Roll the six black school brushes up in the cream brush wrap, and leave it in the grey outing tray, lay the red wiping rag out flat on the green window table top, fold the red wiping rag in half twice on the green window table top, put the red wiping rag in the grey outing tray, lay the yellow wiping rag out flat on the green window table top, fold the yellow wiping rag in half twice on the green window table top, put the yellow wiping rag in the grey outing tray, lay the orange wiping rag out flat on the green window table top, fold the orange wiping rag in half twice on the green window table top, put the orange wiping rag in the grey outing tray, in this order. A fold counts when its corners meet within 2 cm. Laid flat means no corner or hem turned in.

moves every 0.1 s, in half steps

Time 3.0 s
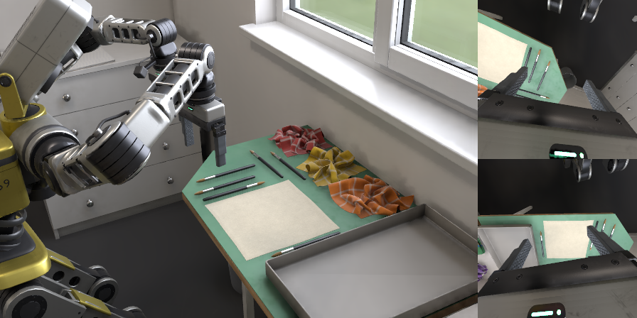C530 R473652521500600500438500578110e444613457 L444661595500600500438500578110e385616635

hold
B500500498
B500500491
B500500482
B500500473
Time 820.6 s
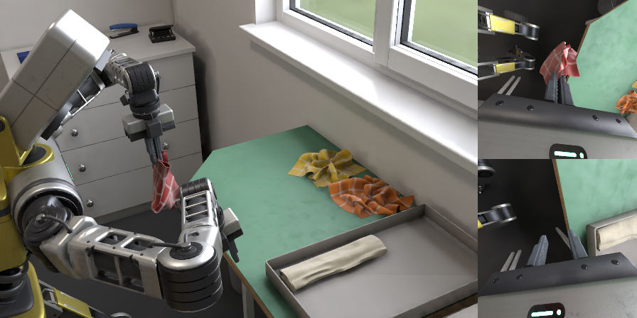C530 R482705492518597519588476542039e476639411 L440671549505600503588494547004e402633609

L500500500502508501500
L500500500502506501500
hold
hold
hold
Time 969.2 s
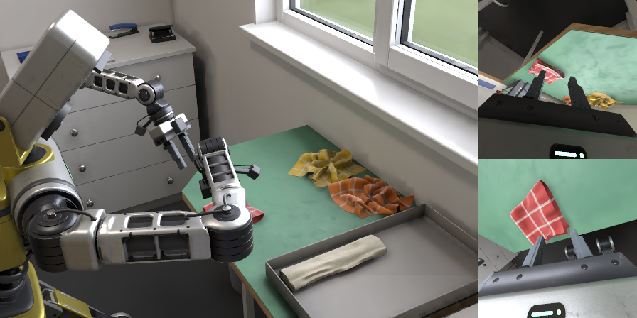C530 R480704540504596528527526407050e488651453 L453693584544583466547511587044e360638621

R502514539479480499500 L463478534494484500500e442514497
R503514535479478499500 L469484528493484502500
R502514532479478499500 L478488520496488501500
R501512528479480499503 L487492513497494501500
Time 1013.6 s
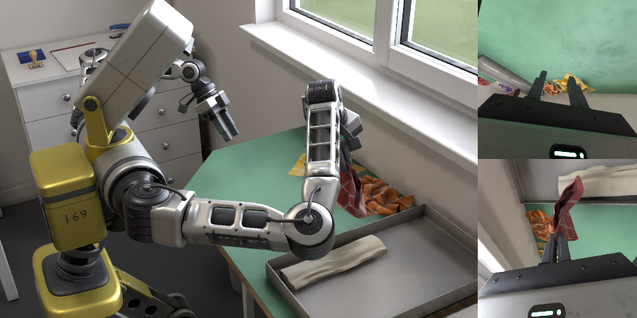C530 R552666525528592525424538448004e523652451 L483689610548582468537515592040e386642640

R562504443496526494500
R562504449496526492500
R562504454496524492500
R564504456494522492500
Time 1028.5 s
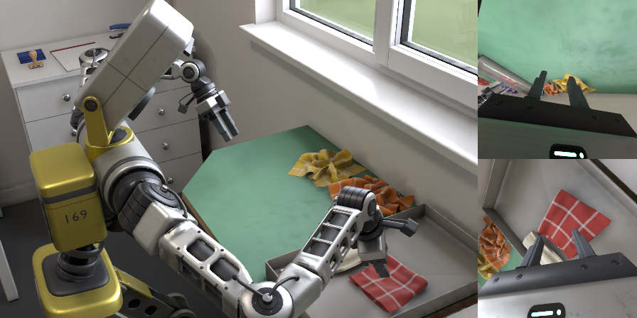C530 R567703489536589527493532406056e503667418 L483689610548582468537515592040e386642640

R513510500485472495503
R511510499487472495500
R511510499487470494500
R511510499487470494500
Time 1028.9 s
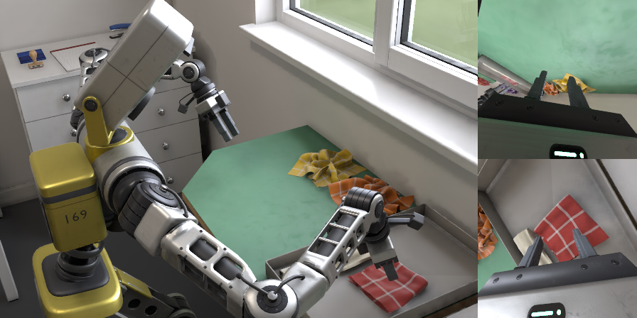C530 R570705489534590526515522404059e505668420 L483689610548582468537515592040e386642640

R511508499485472495500
R508508501485472495500
R506508500487472495500
R506508500487472495500
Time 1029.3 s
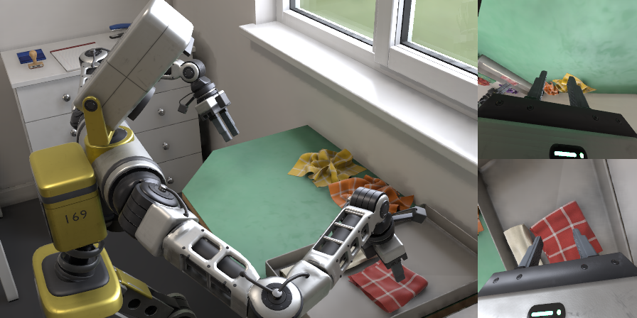C530 R572707489532592523535511407059e507669422 L483689610548582468537515592040e386642640

R506506500485470495500
R506506502486470493500
R504506499487474494500
R504508499492484497500
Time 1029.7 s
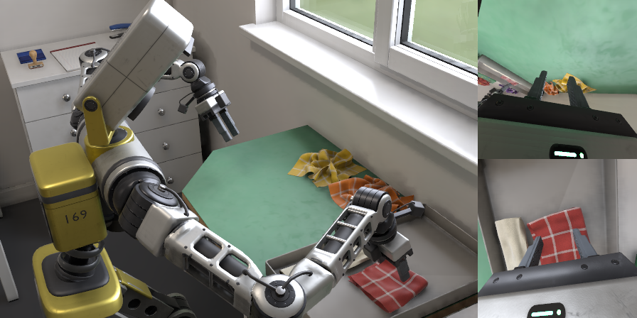C530 R573708489532593521554500416059e508669424 L483689610548582468537515592040e386642640

R502512501
R502516501
R502520501
R504522501
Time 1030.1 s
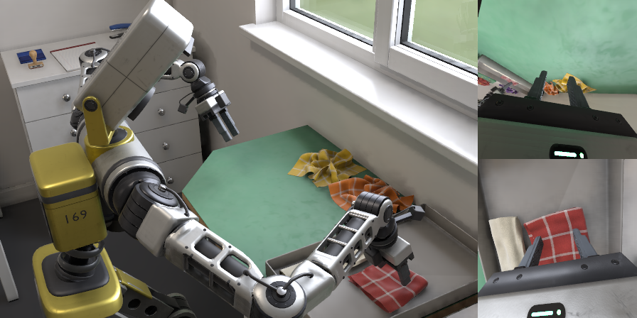C530 R573712489531593520555500416059e508670424 L483689610548582468537515592040e386642640

R503522503
R501520503
R500514500
R500508500
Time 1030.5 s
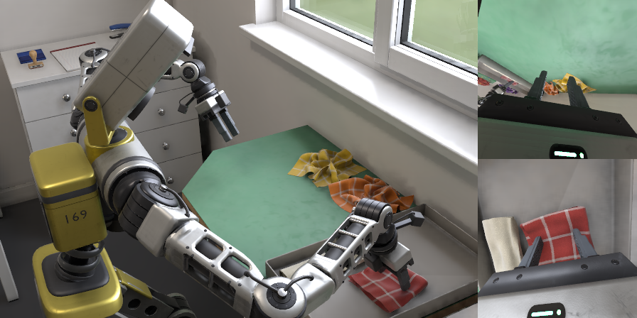C530 R574716489531593521554500416059e508671425 L483689610548582468537515592040e386642640

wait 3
R502504501
R508504503
R513502505501500498500
R517502506
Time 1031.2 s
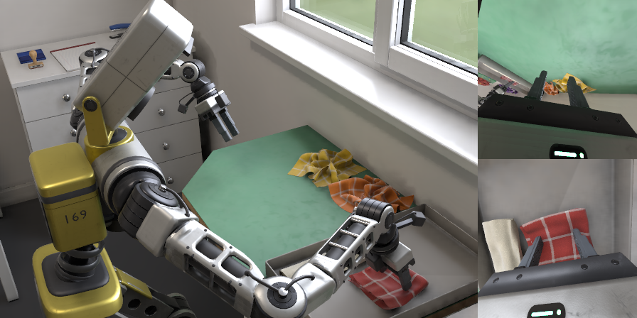C530 R575716490532593521554500416059e508672426 L483689610548582468537515592040e386642640

R519502506501502498500
R522504510501502498500
R527504509501502496500
R528502510501502496500
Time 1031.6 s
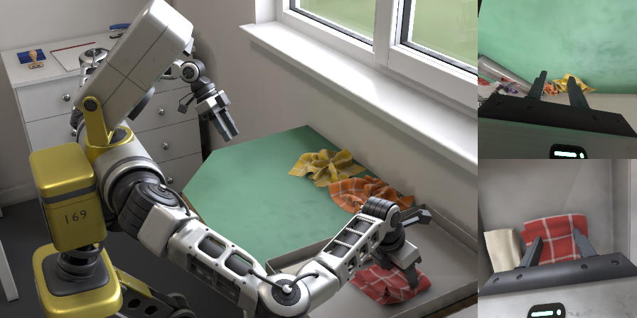C530 R579716491533592521554500416059e510673429 L483689610548582468537515592040e386642640

R530502510501502496500
R532502513501502496500
R532504513501504496500
R533504514501504496500
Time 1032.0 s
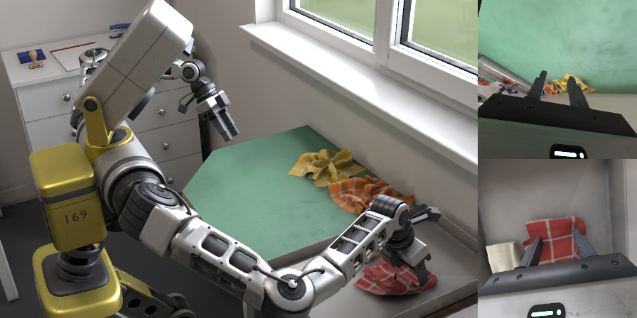C530 R585716494536591521552500414059e513674434 L483689610548582468537515592040e386642640

R536502512501502496500
R537504515503502497500
R535502514503504497500
R535502514501502496500
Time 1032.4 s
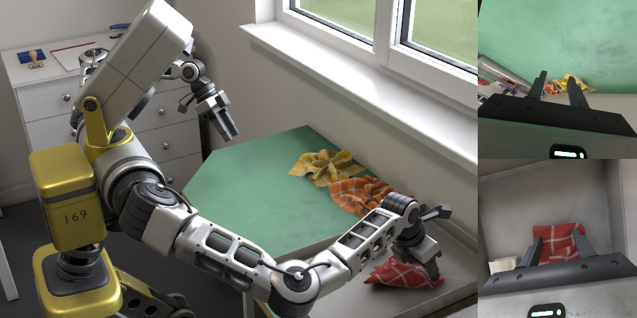C530 R592715497538590522550500413059e516674440 L483689610548582468537515592040e386642640

R537504515501502496500
R535502514504502495500
R534502512503502497500
R532502511501502496500
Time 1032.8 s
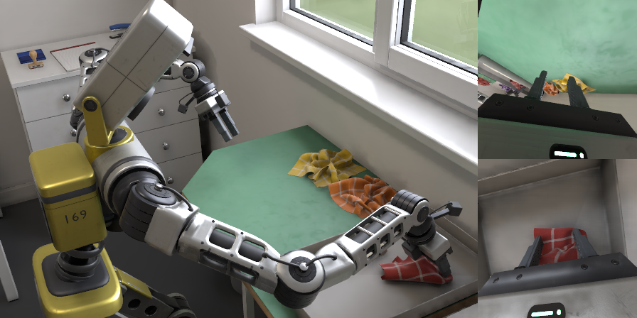C530 R599715499540589522549500413059e518674446 L483689610548582468537514592040e386642640

R532502513501502496500
R528502512503502497500
R526502511503502497500
R524502510
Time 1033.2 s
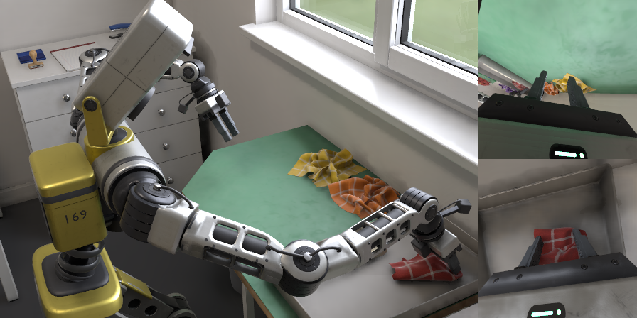C530 R605715502543588523547500412059e520673452 L483689610548582468537515592040e386642640

R522502510501502498500
R520502509
R515502505501500498500
R509502503
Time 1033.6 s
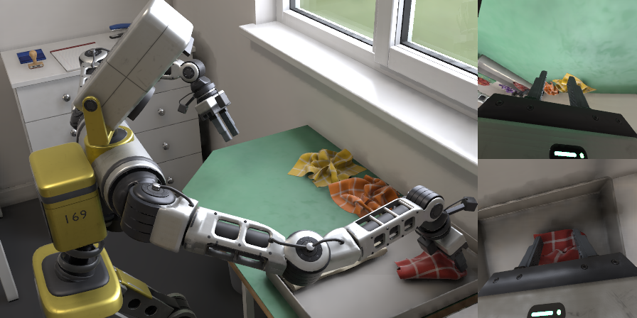C530 R609715503544587522546500411059e521672457 L483689610548582468537515592040e386642640

R504502501503500499500
hold
hold
R500502500500500500500
hold
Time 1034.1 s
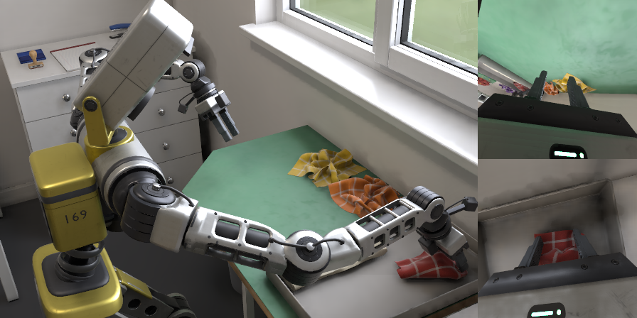C530 R609715503544587523546500411059e521672457 L483689610548582468537515592040e386642640

hold
R502498501
R502490501
R502484501
R502480501
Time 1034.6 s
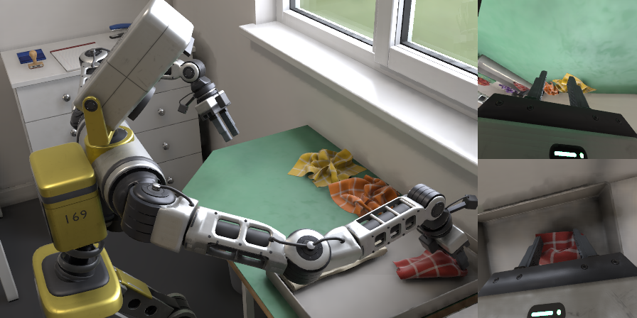C530 R610714503544587523546500411059e522671457 L484689610548582468537515592040e386642640

R502482501
R500484500
R493480496
R486474493
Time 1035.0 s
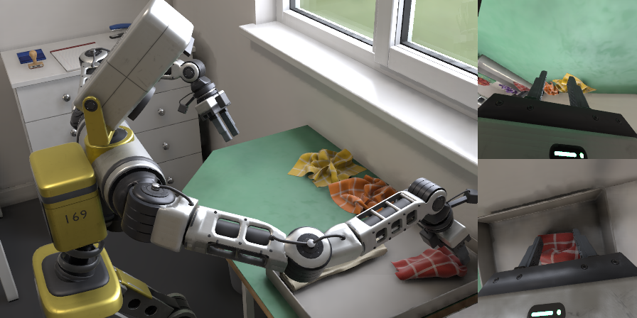C530 R609710503544587523546500411059e522670456 L484689610548582468537515592040e386642640

R479468488
R475466487
R475466487
R478472490
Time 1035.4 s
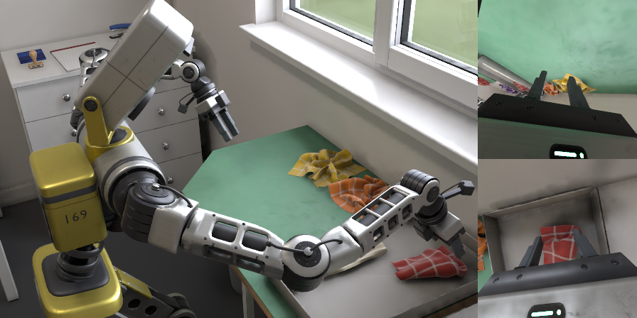C530 R604703501544587523546500411059e521669449 L483689610548582468537515592040e386642640

R480480489501502498500
R477486486501504496500
R467484478504502495500
R455478472504500493500
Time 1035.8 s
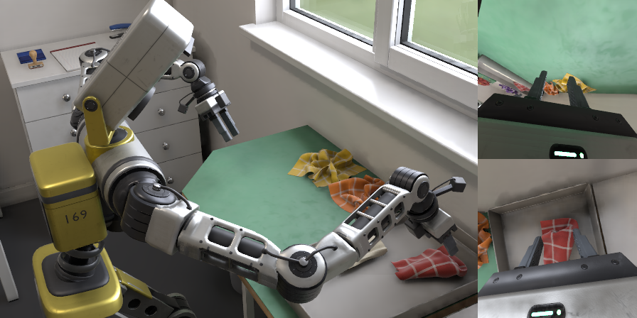C530 R599699498547585523545500410059e518669441 L484689610548582468537515592040e386642640

R445474464504500493500
R438470460504500493500
R435468457504500493500
R434468458505500491500
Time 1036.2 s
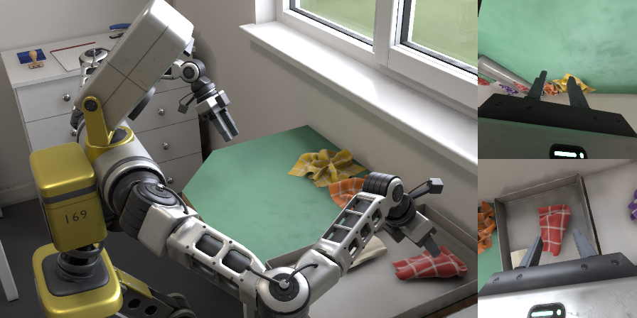C530 R586692489552581526544500410059e509667425 L484689610548582468537515592040e386642640

R439472462504498493500
R448476467504498493500
R462482476504500495500
R474488485501500496500
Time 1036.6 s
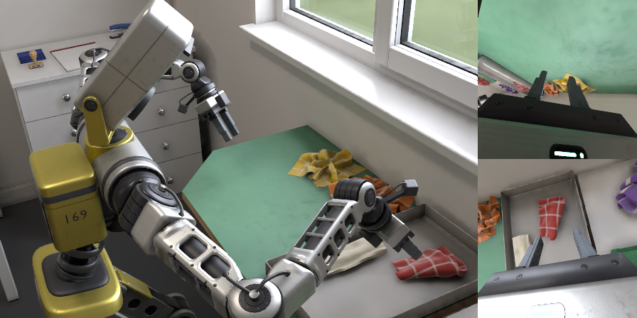C530 R575687482557577529545500410059e499660412 L483689610548582468537515592040e386642640

R488494492501500498500
R497498497
hold
hold
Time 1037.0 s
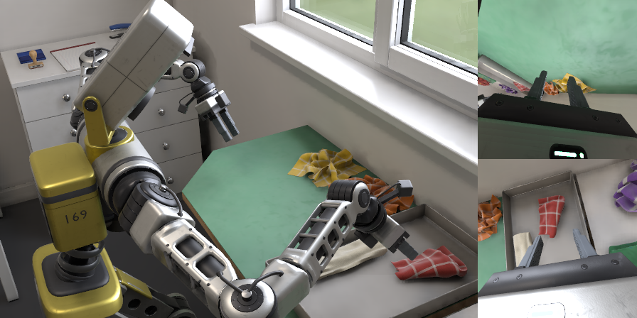C530 R573686481558577529545500410059e497659410 L483689610548582468537515592040e386642640

R501502504495490502500
R503504510490480505497
R506506515487476506500
R506508515485476506500
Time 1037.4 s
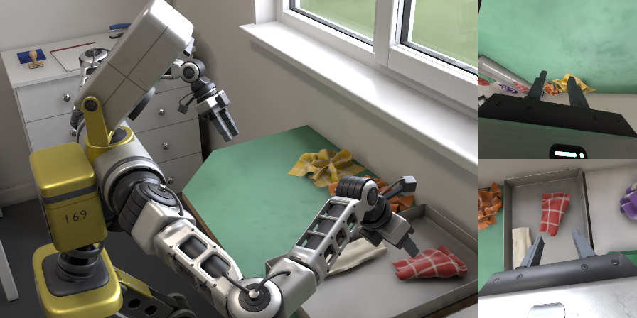C530 R574687483551581530556496418056e500660413 L483689610548582468537515592040e386642640

R506508515485476506500
R505508516487476506495
R506512519487476506500
R506514519487478506500
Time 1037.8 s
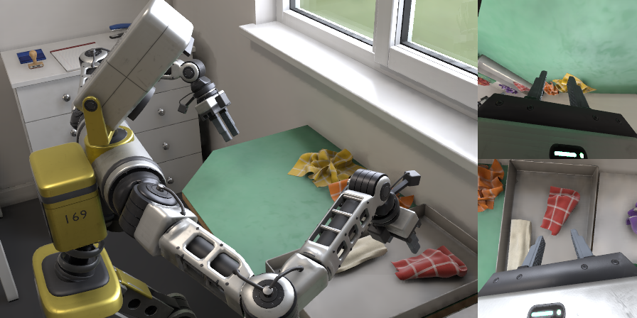C530 R575690487542586530571491430051e505663418 L483689610548582468537515592040e386642640

R507514522487478506500
R507514522487476506496
R507516522485476506500
R507518522486476504500
